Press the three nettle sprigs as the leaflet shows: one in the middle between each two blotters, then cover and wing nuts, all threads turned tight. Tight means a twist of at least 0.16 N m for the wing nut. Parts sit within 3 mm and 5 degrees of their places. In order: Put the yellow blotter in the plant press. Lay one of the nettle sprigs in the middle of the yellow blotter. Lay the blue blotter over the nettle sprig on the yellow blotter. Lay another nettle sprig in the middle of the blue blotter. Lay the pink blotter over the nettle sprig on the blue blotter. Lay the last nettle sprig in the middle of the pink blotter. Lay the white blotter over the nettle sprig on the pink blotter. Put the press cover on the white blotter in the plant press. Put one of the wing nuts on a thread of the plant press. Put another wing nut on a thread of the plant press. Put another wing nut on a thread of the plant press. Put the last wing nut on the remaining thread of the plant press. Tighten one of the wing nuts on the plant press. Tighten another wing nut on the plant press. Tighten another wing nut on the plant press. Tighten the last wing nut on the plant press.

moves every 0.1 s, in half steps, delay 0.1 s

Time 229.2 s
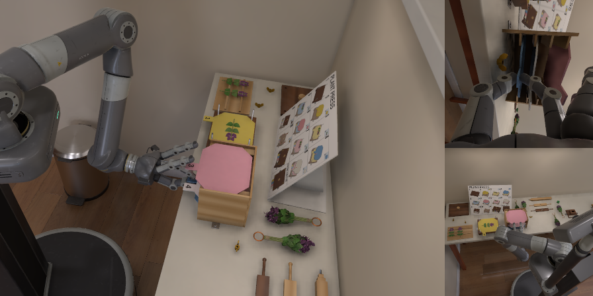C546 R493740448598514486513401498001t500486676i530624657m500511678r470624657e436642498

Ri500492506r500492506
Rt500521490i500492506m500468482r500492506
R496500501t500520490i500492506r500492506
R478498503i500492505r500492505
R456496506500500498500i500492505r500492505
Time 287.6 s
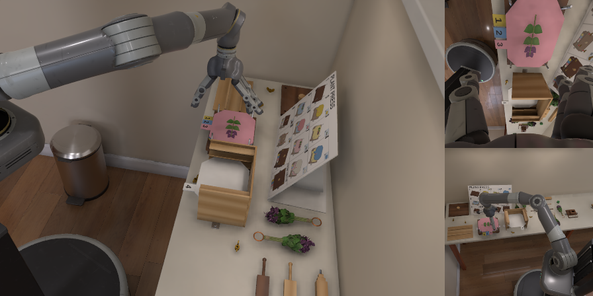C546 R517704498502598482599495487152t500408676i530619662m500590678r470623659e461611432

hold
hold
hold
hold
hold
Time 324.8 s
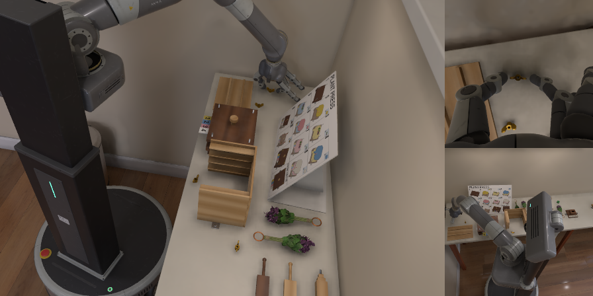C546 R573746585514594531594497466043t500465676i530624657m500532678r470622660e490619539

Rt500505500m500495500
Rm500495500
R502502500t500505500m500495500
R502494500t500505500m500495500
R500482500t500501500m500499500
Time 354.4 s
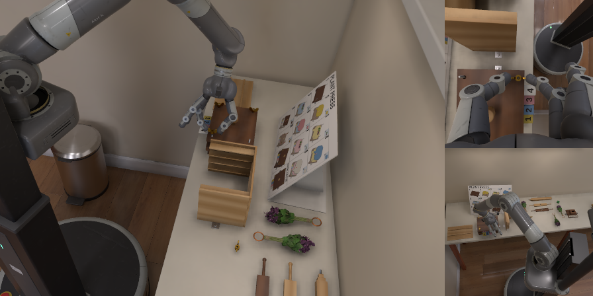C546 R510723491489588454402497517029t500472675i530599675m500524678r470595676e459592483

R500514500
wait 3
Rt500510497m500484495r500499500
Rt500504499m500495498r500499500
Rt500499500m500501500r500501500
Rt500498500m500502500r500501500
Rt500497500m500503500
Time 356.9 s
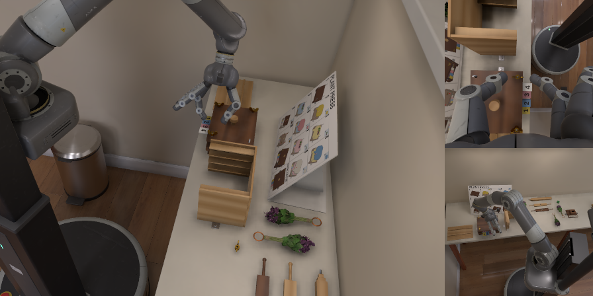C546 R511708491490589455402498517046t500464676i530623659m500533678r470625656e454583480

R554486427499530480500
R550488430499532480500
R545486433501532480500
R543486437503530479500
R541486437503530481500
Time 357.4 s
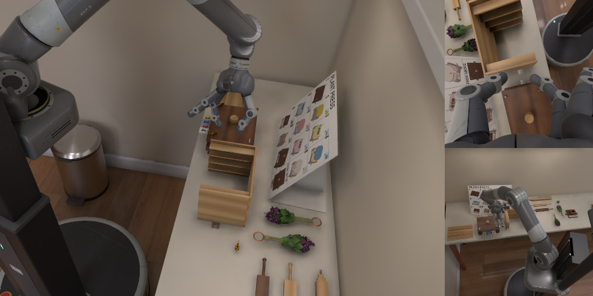C546 R522703474493590456410513541046t500464676i530622659m500533678r470625657e455581473

R538486440505530481500
R534486444507530481500
R530486445508532483500
R529488447508532485500
R527490450510532484500
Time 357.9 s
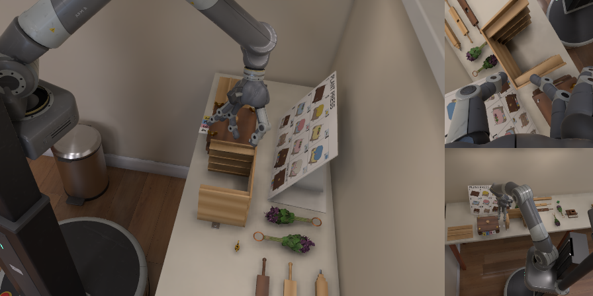C546 R534699456497593463432526569046t500464676i530622659m500533678r470625657e456579464

R523488452510532484500
R519488453512532486500
R518490457512532488500
R518492457512532488500
R514494459512532488500
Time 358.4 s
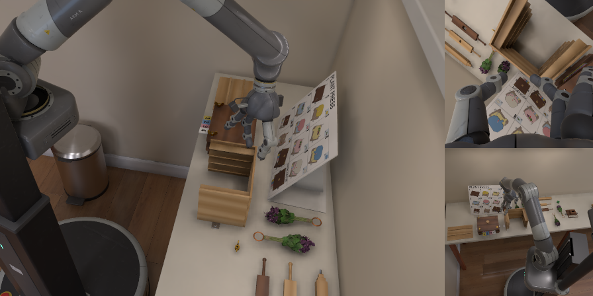C546 R541696443500596473461525589046t500464676i530622659m500533678r470625657e457577456

R510494460515532490500
R509494462515532492500
R509496464515532492500
R507498467513532492500
R503498467513532494500
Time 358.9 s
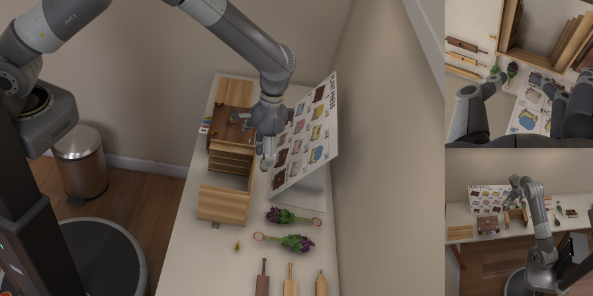C546 R544695433502599486493514599046t500464676i530622659m500533678r470625657e457576446

R501498467515534494500
R501500467515534494500
R500502470514532496500
R498504472514532496500
R498506472516534496500
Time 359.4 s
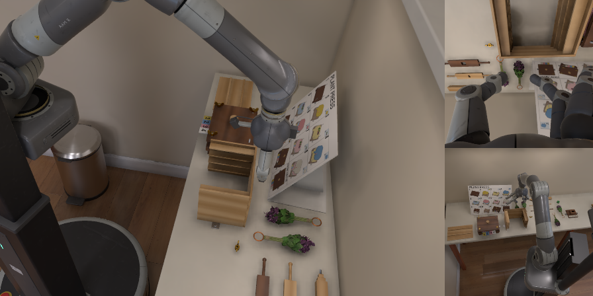C546 R545695424505600498526500597046t500464676i530622659m500533678r470625657e457576439

R496506470516534498500
R494508471514534500500
R492510475512534500500
R493512477512534498500
R490512475514534498500
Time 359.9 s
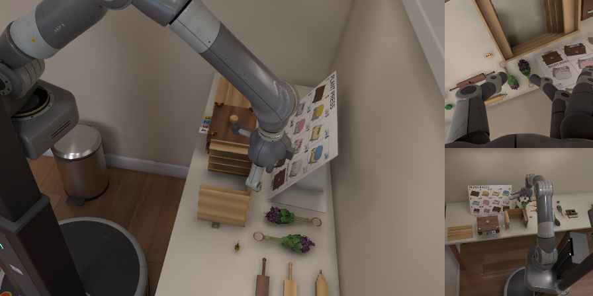C546 R544697417508599510556488582046t500464676i530622659m500533678r470625657e456577432

R490512473514534500500
R490514473512534502500
R491516477510534503500
R489518477510534503500
R488518475510534503500
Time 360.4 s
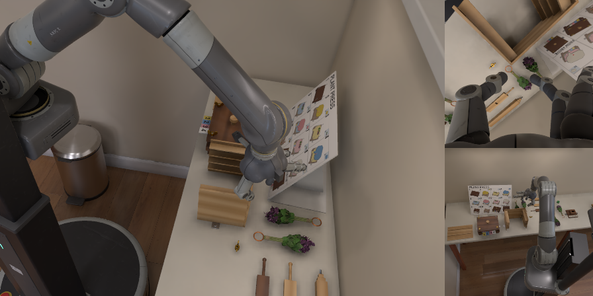C546 R541701410512598518580480557046t500464676i530622659m500533678r470625657e456578426

R488518475510536503500
R488520475510536503500
R487524478509534505500
R486524476507534505500
R488524475507536505500
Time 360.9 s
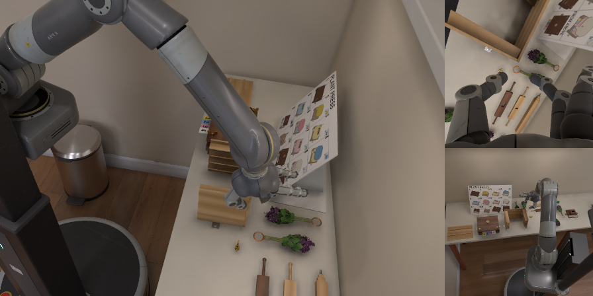C546 R538706404516596522594478528046t500464676i530622659m500533678r470625657e457580422

R489526477507536505500
R486528476507534507500
R486530476507534507500
R487530478505536505500
R487530478503536508500
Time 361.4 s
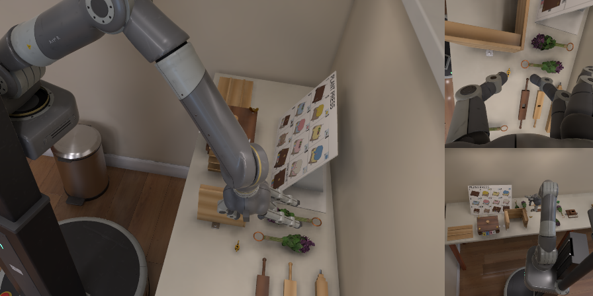C546 R535714397518596523598484489046t500464676i530622659m500533678r470625657e459583419

R486532476503534508500
R488534475503534508500
R488532475503534508500
R492518487501520506500
R497504496
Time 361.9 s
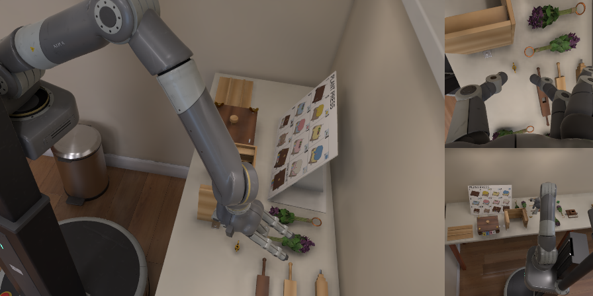C546 R531723390518596521590492456046t500464676i530622659m500533678r470625657e462588419

hold
hold
R498534502t500504500i500502498m500496500
R498568502t500512500m500489500
R500578500m500489500
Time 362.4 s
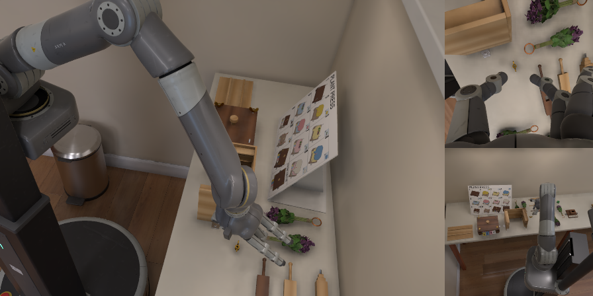C546 R531724389518596520589493454046t500464676i530622659m500533678r470625657e463590419

R500568500500502498500t500501500m500498500
R498550502t500506498i500501499m500491497r500498502
R498532500t500501500i500503497m500499500r500499500
R500524498t500507499i500502498m500490498r500498502
R498524500t500510497i500498501m500486495r500495504
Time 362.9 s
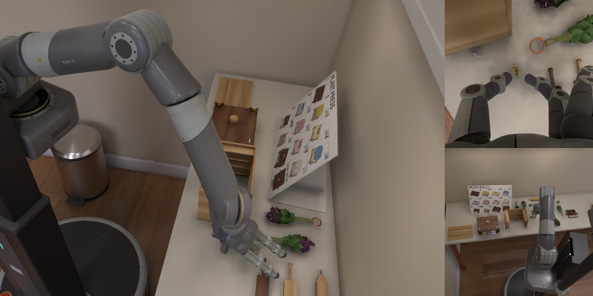C546 R531743390518596520588493454023t500475675i530621661m500521676r470624658e468600414

R498514502t500501501i500504496m500500501r500503497
Rt500502500i500505496m500499501r500503497
Rt500497502i500508493m500508504r500505496
Rt500496502i500507493
Rt500500502i500503497m500499501
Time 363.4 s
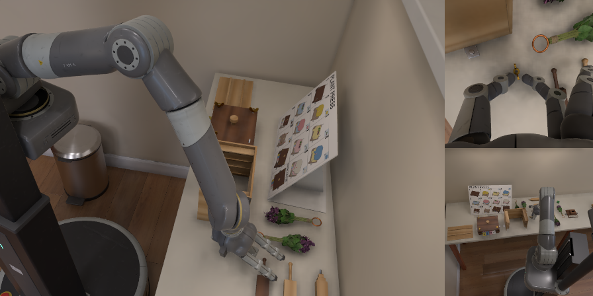C546 R530746390518596520588493453013t500480674i530622660m500517677r470624658e469602414

R500502502500502500500t500502501m500496500
R500504502500506500500m500495500
Rt500504501m500495500
Rm500496500
Rt500504500m500495500
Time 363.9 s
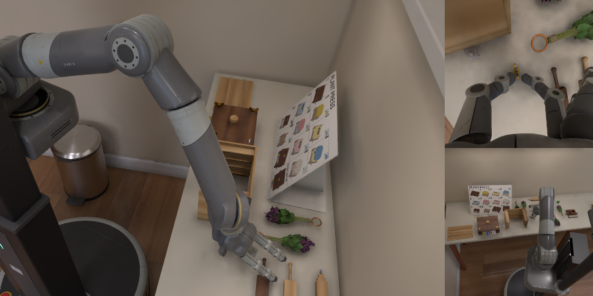C546 R530746390519596519587493451010t500482675i530625657m500515678r470625657e469602414

Rt500505500m500495500
Rt500505500m500495500
R502502500m500496500
R500494500t500503498i500499501m500493497r500499501
R500484500t500511494i500494505m500481490r500496503
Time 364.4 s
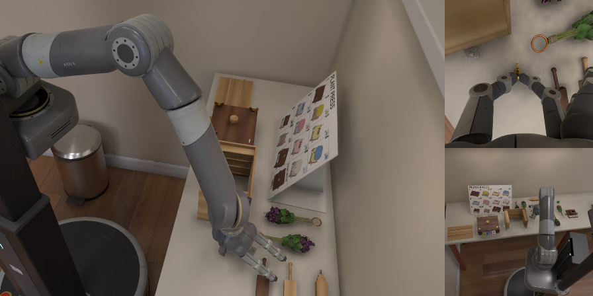C546 R531746390519596519587493451001t500486676i530625657m500510679r470625657e469602414

R500468500t500518490i500493506m500471483r500492507
R500452500t500513494i500492506m500480490
R500438500t500508497i500492506m500487494r500492506
R500428500i500492506r500492506
R500424500t500509496i500492505m500485492r500492506
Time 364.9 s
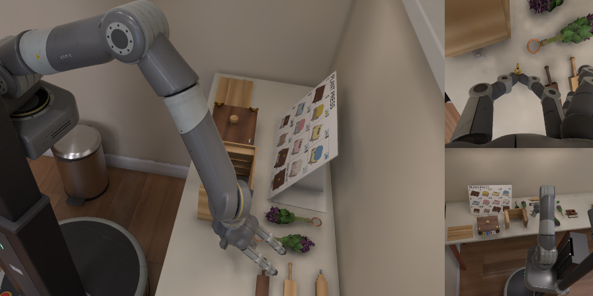C546 R531737390519596519587492451000t500487675i530617663m500508677r470618663e466595417

R504422501500498500500t500512495i500492505m500481491r500492505
R526426512500486498500t500514494i500492505m500478489r500493505
R550432527497470496500t500516492i500492505m500475486r500496502
R560436536495464497500t500518491i500492505m500472484r500496502
R556438540495464497500t500520490i500491504m500469482r500501499
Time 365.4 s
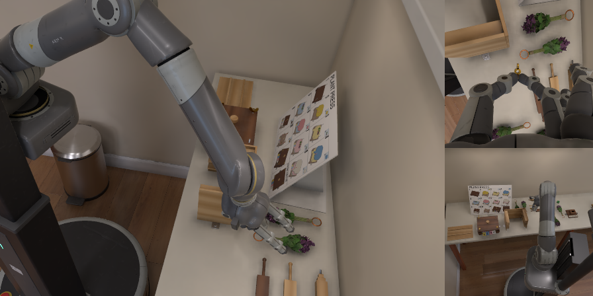C546 R536715392519596520592490461000t500487675i530604671m500508677r470607671e461585422

R551442543495466497500r500504497
R545446546495466497500i500495502
R540450551495464495500
R536454555495464497500
R531458560495466497500
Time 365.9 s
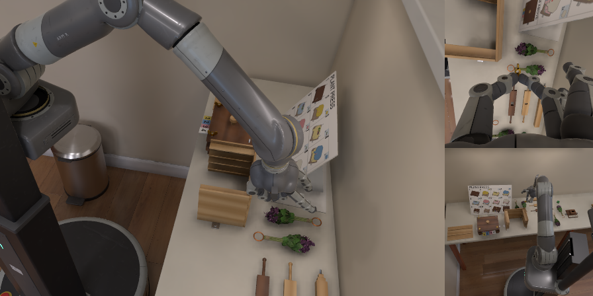C546 R550699405515597521599485495000t500487675i530595676m500508677r470602674e461584427

R527464563496466499500
R522468566496466499500
R516472568496464499500
R510474571494464499500
R509480575494466501500
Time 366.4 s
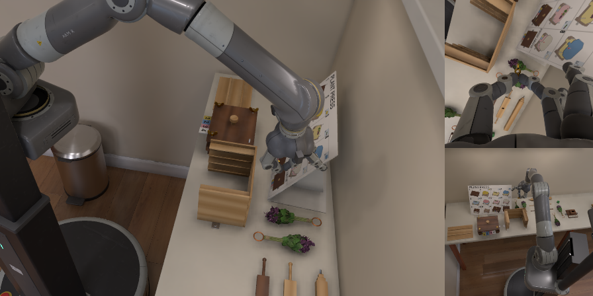C546 R557689423510597521594484530000t500487675i530595676m500508677r470601674e462584434

R505486578496466503500
R499492579496464503500
R496496579496464503500t500517492m500473485
R492500580496466503500t500519490m500470482
R490508582496466503500
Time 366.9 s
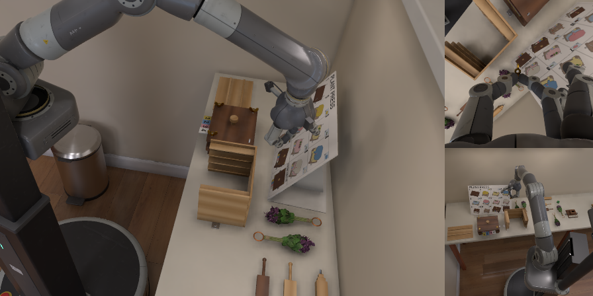C546 R557685444502598519579487560000t500487675i530595676m500508677r470601674e464584443

R488512581497464505500t500517492m500472485
R483518579497464507500t500515493i500499501m500475487
R481526578499466506500t500516492m500474485
R481534574501466506500t500518491m500471483
R480536570501466508500t500517492m500472484
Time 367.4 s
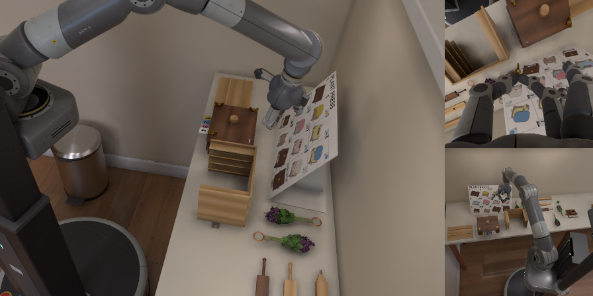C546 R553690467491599515554492584000t500487675i530594677m500508677r470601674e466588452

R479544564501466508500t500514494m500477488
R480552556501466508500t500516492m500474485
R484558545505466509500t500518491i500500499m500471483
R487564532506468511500t500519490m500469482
R492562515503482506500i500501499
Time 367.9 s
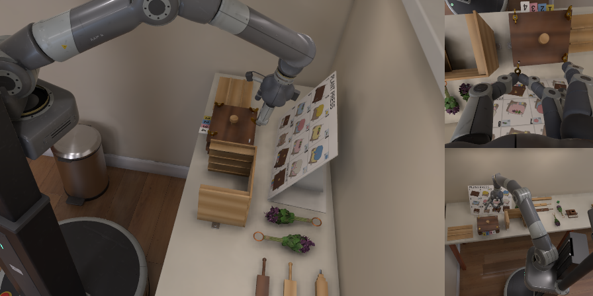C546 R547703483479597511524494597000t500487675i530593677m500508677r470601674e471599459

R497556507
R498550500502500500500
R500546498t500514493i500499501m500476487
R502530498t500509496i500497501m500484492r500505497
R500508500t500507497i500498501m500487494
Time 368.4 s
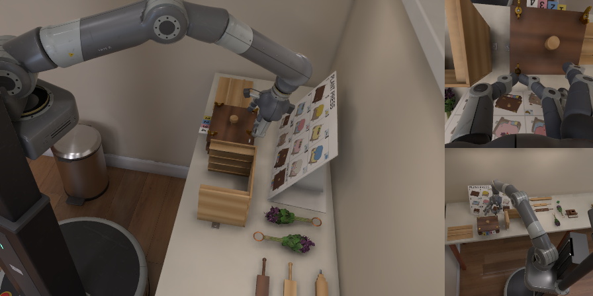C546 R546718485475596511516493598000t500487675i530594676m500508677r470601674e476610460

Ri500499500
Ri500502500r500505497
R500502500
R500508500
R500514498
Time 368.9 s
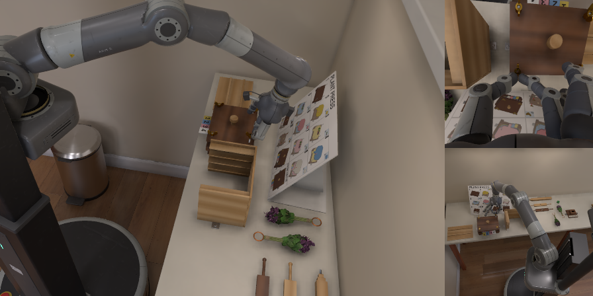C546 R546720485475596511516492598000t500486675i530594677m500508677r470606672e476610460

R500518498
R500516500
R500512500
R498514500t500510496i500500499m500483492
R498514502t500513495m500480490
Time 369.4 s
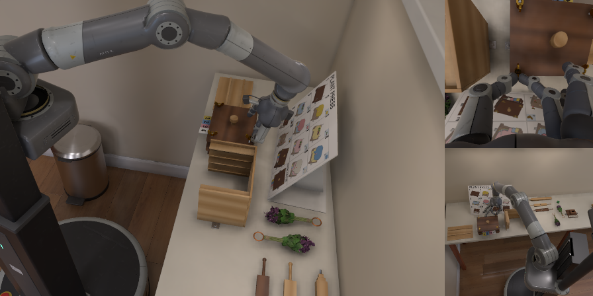C546 R547723485476596511516492598000t500487675i530594677m500508677r470607671e477613460

R496510503t500515494i500501499m500477488
Rt500517492m500474485
Rt500518491m500471483
R496506503t500519490m500469482
R496496501t500519491
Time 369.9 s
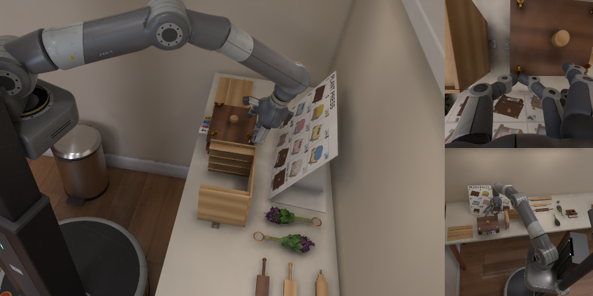C546 R547724485476596511516492598000t500487674i530595676m500508677r470607671e477613460

R496484501
R498476502
R500474502t500514494i500499501m500476488
R498484500t500509497i500497502m500484493r500499501
Rt500507497i500498501m500487494
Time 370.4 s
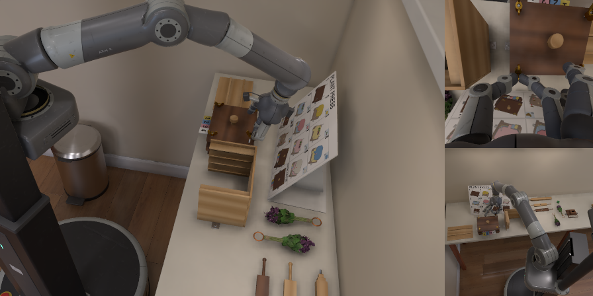C546 R546720485476596512516492598000t500487675i530595676m500508677r470608671e476611460

Ri500499500
Rr500501499
R500500500500500498500
R498498500496500486500i500501499r500500499
R494498501492500471500r500497501
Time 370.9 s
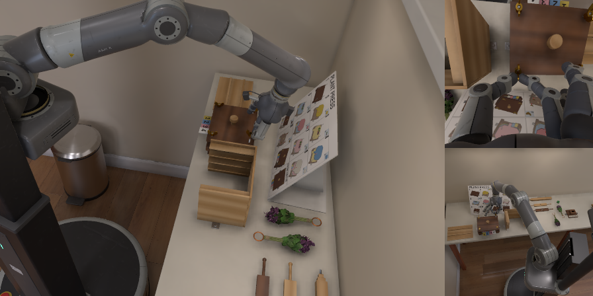C546 R546720485477597511516493598000t500486675i530593677m500508677r470607671e475610460

R490496503491500465500t500511496i500501500m500483492r500495503
R492496501491500465500t500513494i500501500m500480489r500493504
R494498501489498465500t500515493m500477487r500494503
R494500501489498463500t500517492m500473485r500497501
R492500503489500463500t500519491m500471483r500498501
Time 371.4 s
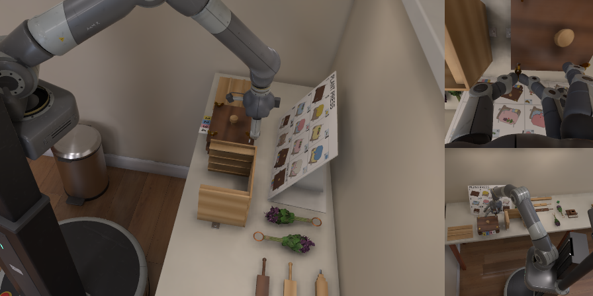C546 R545719485509600502514497599000t500487675i530594676m500508677r470599675e465590464

R494498503491500467500t500520490m500469482r500497501
R498498502495500481500
R498500500497500492500
Rt500517492m500472485r500498501
Rt500512495i500498501m500480490r500497501
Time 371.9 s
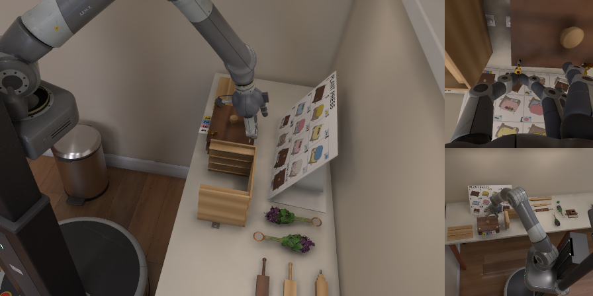C546 R545719485529596497513500599000t500487675i530594676m500508677r470595676e457583473

R500500500500498500500t500507497m500487494
R500508502500488500500
R500516502500482500500i500501500r500501500
R498520502500486500500
R500518500
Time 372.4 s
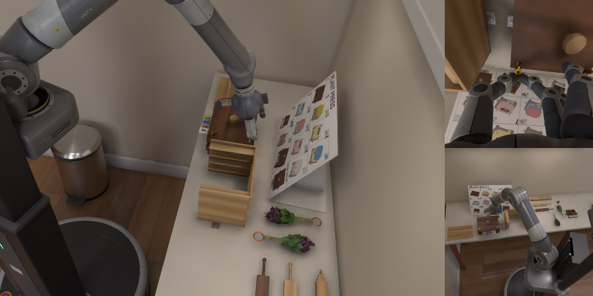C546 R545721486529596499505500600000t500487675i530594677m500508677r470593677e458583471

R498516502
R498516500t500510496m500483492
R502508500t500508497m500486494
R500502500
hold
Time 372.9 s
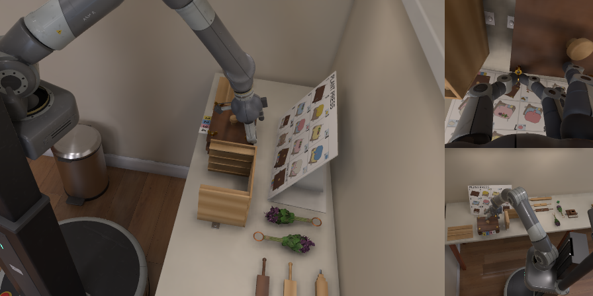C546 R545725486529596499504500600000t500487675i530594677m500508677r470594677e460585471

hold
Rt500504498m500493497
Rt500501500m500500501
Rt500498500m500502500
Rt500497500m500503500
Rt500496500m500503499
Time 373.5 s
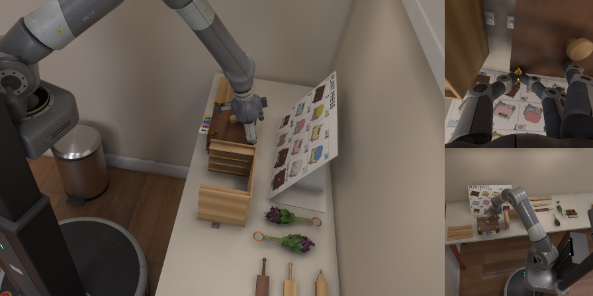C546 R545725486529596499504500600002t500485676i530594677m500510678r470594677e460585471

Rt500494500i500509496m500507500r500509496
R500500500i500517491r500517491
Rt500498500i500521487r500517490
Ri500518487m500503500r500516490
Ri500512491r500514490
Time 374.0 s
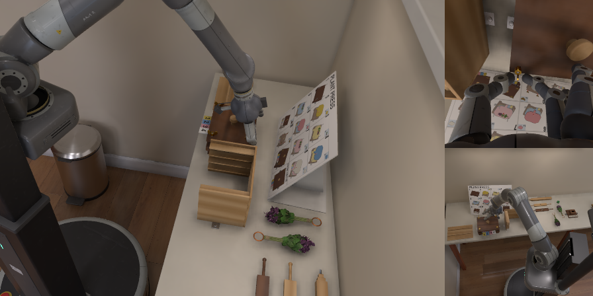C546 R544725486529596499504500600014t500480676i530612667m500517678r470610669e460585471

Ri500510492r500512490
Rr500507494
R500492500r500505496
R500478500i500502498
R500462500
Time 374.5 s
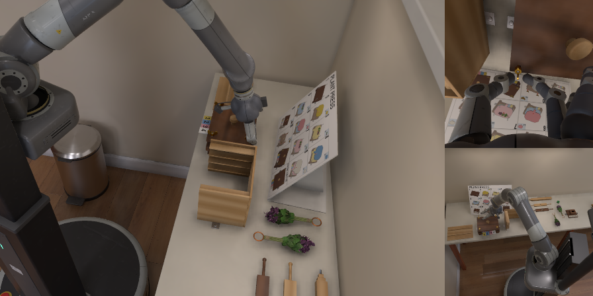C546 R545724486529596499504500600015t500480676i530624658m500518678r470623659e459585471

R500452500
R498440500
R500428500
R500440500
R500472500
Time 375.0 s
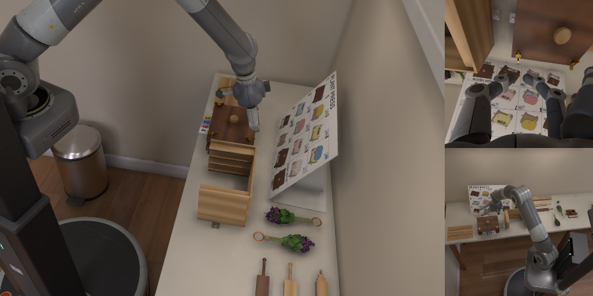C546 R545707486530595499503499600015t500480676i530625657m500518678r470625657e453577468

hold
hold
R500500498
hold
R500498498
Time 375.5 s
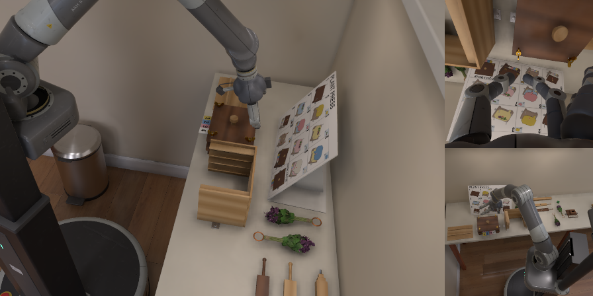C546 R544706486529596499504500600015t500480676i530625657m500518678r470625657e452575468

R500500498
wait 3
Rt500504501i500495504m500500501r500495504
Rt500519501i500478516m500500505r500473519
Rt500543496i500430533m500501509r500430533
Rt500558486i500403529m500493509r500404528
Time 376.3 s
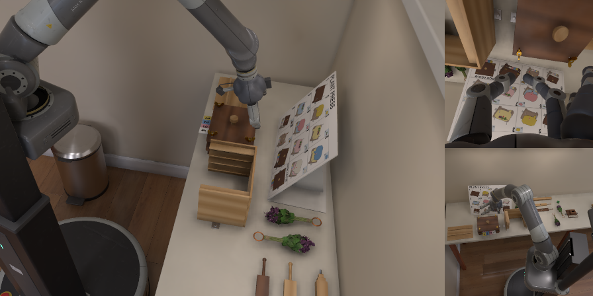C546 R544706486529596499504500600014t500481676i530622659m500518678r470622659e452575468

Rt500553481i500410516r500412515
Rt500537481
Rt500531479i500474498m500481499
Rt500517488i500490498m500487499r500490497
Rt500512489i500484488m500471489r500491490
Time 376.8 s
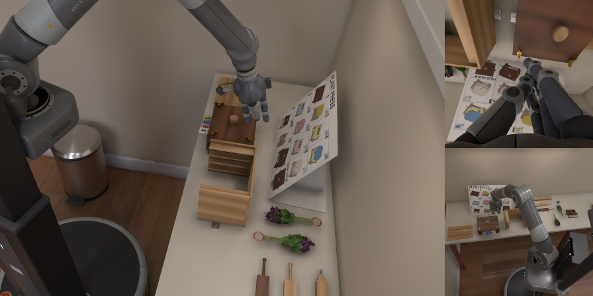C546 R544706486529596499504500600000t500522675i530516689m500538692r470516690e452575468

Rt500492498i500493471m500469470r500489471
Rt500479500i500503452m500476450r500499452
Rt500478502i500512459m500482451r500510454
Rt500478505i500512475m500482460r500513474
Rt500489502i500507492m500488477
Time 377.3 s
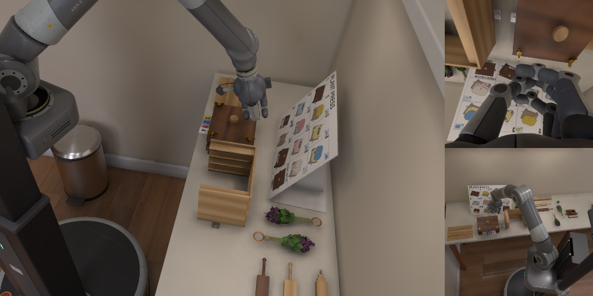C546 R544706486529596499504500600000t500521666i530503652m500536672r470500652e452575468

Rt500492501i500505496m500500495r500505497
Rt500495501i500503496m500500495r500503497
R509490493500508502500m500498495
R525474478499520506500t500498502m500498495
R535466475497526510500t500500501i500500499m500498497
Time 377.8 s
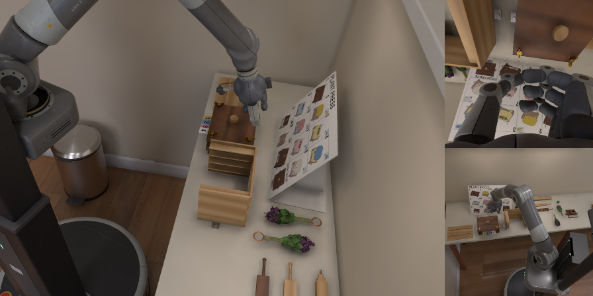C546 R545705485529596499506500600000t500499674i530514633m500518636r470514633e452575468

R532472481496528513500
R523484491494528515500t500501501
R514496498492526515500
R504510501490524518500m500499500
R495522505489520520500t500501500m500499499
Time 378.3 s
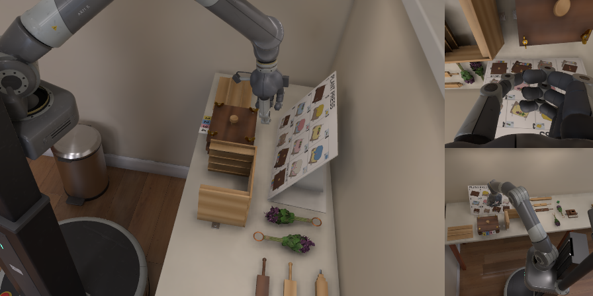C546 R552699480517598490529505596000t500498675i530514632m500516633r470514633e457583472

R485536508485518522500
R475546506483516523500t500501500
R466558503483514523500m500499500
R459566498481512521500
R467566497484508516500
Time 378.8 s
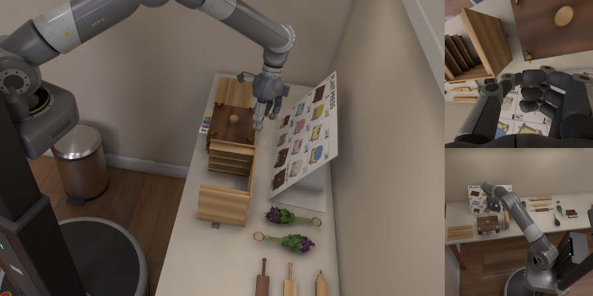C546 R546710481491596474543527586000t500499676i530514632m500515632r470514633e465600480

R486558500
R498546498
R500534498
R489522508
R473508520
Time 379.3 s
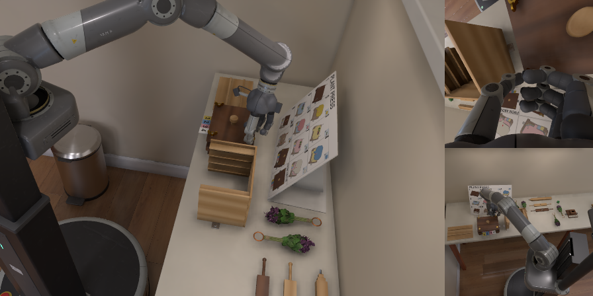C546 R542724481483593468544536582000t500500676i530514632m500514632r470514633e469612483

R470500533
R489496546
R511500549
R534502536t500502499
R544500508t500503499
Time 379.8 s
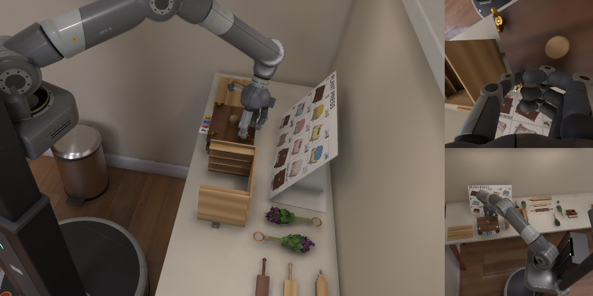C546 R538726490483593468544536582000t500498677i530514632m500514632r470514633e467613488

R545500479t500504499
R536500458
R518502445t500502499
R490504447
R466502463
